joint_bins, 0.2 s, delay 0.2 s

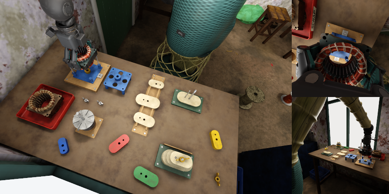R joints 151 5 10 95 -11 -57 79, 770 -174 128, 0 0 -100, -92 -40 0, 101. Torso joints 406. Camera 938 293 642, -38 -23 -89, -66 75 9

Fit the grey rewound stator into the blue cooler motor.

123 127 127 131 128 136 128 207 128
